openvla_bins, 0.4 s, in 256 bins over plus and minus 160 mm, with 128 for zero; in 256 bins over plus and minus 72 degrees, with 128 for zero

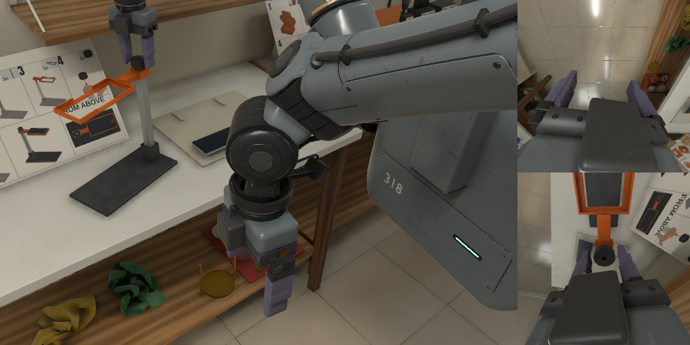R -281 -264 1079, -3 78 63, -93 -25 27, 49. L -4 130 592, -4 79 62, -47 -56 68, 94. Base. Camera 771, 5 -79 -62

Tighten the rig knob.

127 128 128 131 61 75 133 128 128 128 128 128 128 255 128 128 128
